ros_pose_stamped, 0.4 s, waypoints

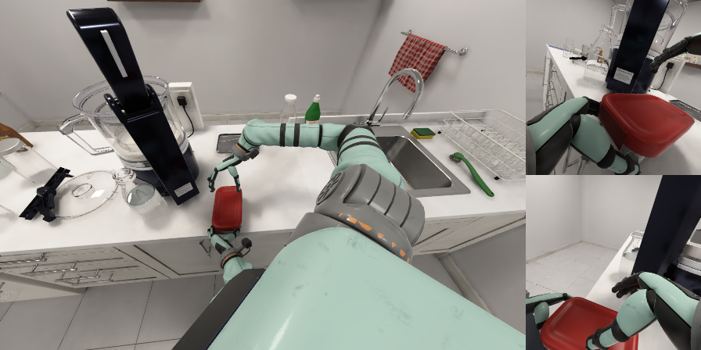R 363 -254 133, -37 44 -82, 76 65 0, 72, tips 13 -3 105, 17 82 105, 3 82 106. L 313 -194 20, 45 -78 -44, -87 -50 0, 69, tips 12 2 104, 18 -81 105, 3 -79 105. Camera 53 -63 601, 41 -51 -75, -77 -64 2
right_pose: {position: {x: 0.3628, y: -0.2543, z: 0.1331}, orientation: {x: -0.400, y: -0.867, z: -0.127, w: 0.270}}
right_gripper: {position: 0.0722}
right_thumb: {thumb_x: 0.0128, thumb_y: -0.0027, thumb_z: 0.1048}
right_index: {index_x: 0.0174, index_y: 0.0821, index_z: 0.1054}
right_middle: {middle_x: 0.0034, middle_y: 0.0820, middle_z: 0.1058}
left_pose: {position: {x: 0.3126, y: -0.1941, z: 0.0203}, orientation: {x: 0.735, y: -0.425, z: 0.457, w: 0.264}}
left_gripper: {position: 0.0695}
left_thumb: {thumb_x: 0.0125, thumb_y: 0.0025, thumb_z: 0.1044}
left_index: {index_x: 0.0175, index_y: -0.0806, index_z: 0.1053}
left_middle: {middle_x: 0.0035, middle_y: -0.0786, middle_z: 0.1053}

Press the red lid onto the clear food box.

right_pose: {position: {x: 0.3886, y: -0.2835, z: 0.1772}, orientation: {x: -0.399, y: -0.867, z: -0.127, w: 0.271}}
right_gripper: {position: 0.0805}
right_thumb: {thumb_x: 0.0128, thumb_y: -0.0111, thumb_z: 0.1038}
right_index: {index_x: 0.0173, index_y: 0.0894, index_z: 0.1045}
right_middle: {middle_x: 0.0034, middle_y: 0.0888, middle_z: 0.1056}
left_pose: {position: {x: 0.2948, y: -0.1741, z: 0.0272}, orientation: {x: 0.735, y: -0.425, z: 0.458, w: 0.264}}
left_gripper: {position: 0.0806}
left_thumb: {thumb_x: 0.0125, thumb_y: 0.0105, thumb_z: 0.1034}
left_index: {index_x: 0.0176, index_y: -0.0890, index_z: 0.1042}
left_middle: {middle_x: 0.0035, middle_y: -0.0894, middle_z: 0.1053}
